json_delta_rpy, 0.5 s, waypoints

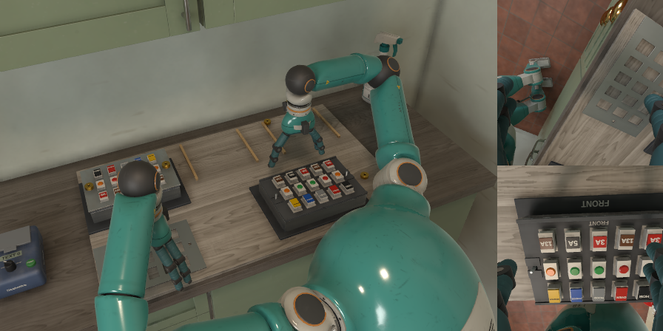R 365 -192 1062, 1 0 -100, -49 -87 0, 126, tips 0 -74 146, 12 73 147, -12 73 147. L 394 294 1092, 1 0 -100, 100 -8 1, 126, tips 0 75 145, 12 -74 147, -12 -74 147. Base. Camera -132 641 1880, 47 -59 -66, -80 -60 -3

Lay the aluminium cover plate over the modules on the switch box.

{"right": {"position": {"x": 13.3, "y": 37.2, "z": -1.7}, "rotation": {"roll": 0.6, "pitch": -0.5, "yaw": 12.7}, "grip": 0.82, "thumb": {"thumb_x": 0.0, "thumb_y": 14.6, "thumb_z": -0.8}, "index": {"index_x": 0.0, "index_y": -14.3, "index_z": -0.6}, "middle": {"middle_x": 0.0, "middle_y": -14.8, "middle_z": -0.6}}, "left": {"position": {"x": 39.5, "y": 7.5, "z": -8.6}, "rotation": {"roll": -1.7, "pitch": 0.7, "yaw": -14.2}, "grip": 0.81, "thumb": {"thumb_x": 0.0, "thumb_y": -15.6, "thumb_z": 0.4}, "index": {"index_x": 0.0, "index_y": 15.1, "index_z": 0.4}, "middle": {"middle_x": 0.0, "middle_y": 16.1, "middle_z": 0.5}}, "base": {"forward": 0.0, "left": -0.1, "turn_left": 0.0}}
